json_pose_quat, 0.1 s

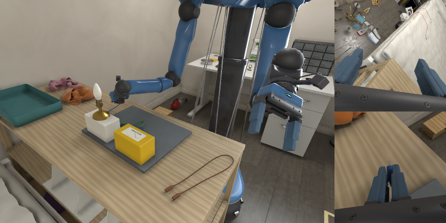R 400 -485 70, -35 -68 -65, -90 44 4, 12. L 634 346 313, 78 13 -62, 47 -76 44, 94. Base. Camera 1088 355 590, -72 -49 -49, -58 82 2
{"right": {"position": [0.400, -0.485, 0.070], "rotation": [0.365, 0.488, -0.765, 0.209], "gripper": 0.012}, "left": {"position": [0.634, 0.346, 0.313], "rotation": [0.093, 0.837, 0.330, 0.427], "gripper": 0.094}, "base": [0.000, 0.000, 0.000]}

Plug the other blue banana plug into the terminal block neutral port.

{"right": {"position": [0.419, -0.469, 0.076], "rotation": [0.350, 0.551, -0.725, 0.220], "gripper": 0.000}, "left": {"position": [0.634, 0.346, 0.314]}}
